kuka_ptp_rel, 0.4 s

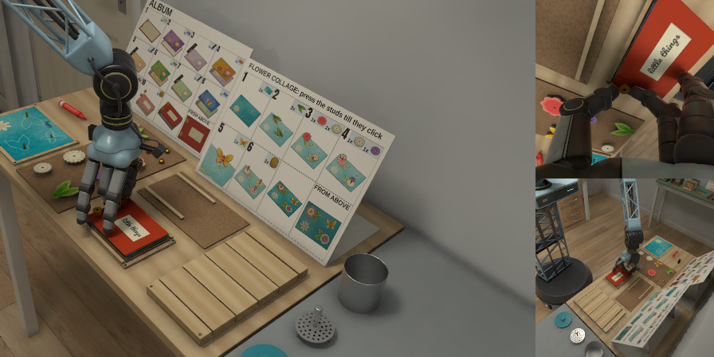R joints -29 69 -36 93 59 40 124, 751 42 872, -2 0 -100, -95 -30 2, 16, tips 0 -21 175, 30 94 177, 0 19 178, -30 94 177. Torso joints 702. Base. Camera 110 -757 1666, 67 45 -59, 61 -79 10

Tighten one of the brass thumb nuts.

PTP_REL {A1 4.75, A2 -3.01, A3 7.20, A4 0.49, A5 -8.80, A6 -5.14, A7 -35.21}
GRIP(23.5)
SET_thumb({thumb_x 0.0, thumb_y -1.2, thumb_z 0.0})
SET_index({index_x 0.0, index_y 17.1, index_z -9.1})
SET_middle({middle_x 0.0, middle_y 1.5, middle_z 0.1})
SET_ring({ring_x 0.0, ring_y 17.1, ring_z -9.1})
